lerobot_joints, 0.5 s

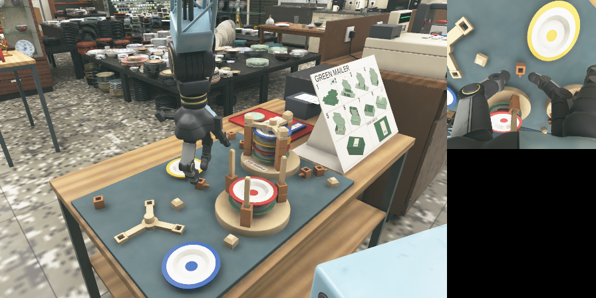R joints -32 48 -20 104 24 30 38, 698 182 74, 4 -4 -100, 77 -64 6, 36, tips 0 -36 176, 30 124 157, 0 24 177, -30 124 157. Torso joints 535. Camera 54 342 480, 83 -29 -47, -33 -94 0
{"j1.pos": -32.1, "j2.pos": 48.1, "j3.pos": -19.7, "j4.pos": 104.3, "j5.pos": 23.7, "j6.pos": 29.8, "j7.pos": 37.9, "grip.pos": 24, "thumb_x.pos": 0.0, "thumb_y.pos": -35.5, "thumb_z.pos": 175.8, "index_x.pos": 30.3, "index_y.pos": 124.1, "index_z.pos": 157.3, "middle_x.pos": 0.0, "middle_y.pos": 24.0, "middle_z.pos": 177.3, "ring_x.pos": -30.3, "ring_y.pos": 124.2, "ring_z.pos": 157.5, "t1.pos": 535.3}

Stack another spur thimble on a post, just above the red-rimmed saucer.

{"j1.pos": -31.7, "j2.pos": 49.1, "j3.pos": -19.1, "j4.pos": 104.1, "j5.pos": 24.0, "j6.pos": 28.8, "j7.pos": 37.6, "grip.pos": 16, "thumb_x.pos": 0.0, "thumb_y.pos": -28.8, "thumb_z.pos": 175.4, "index_x.pos": 30.3, "index_y.pos": 123.4, "index_z.pos": 158.6, "middle_x.pos": 0.0, "middle_y.pos": 21.7, "middle_z.pos": 176.6, "ring_x.pos": -30.3, "ring_y.pos": 123.7, "ring_z.pos": 158.1, "t1.pos": 535.3}
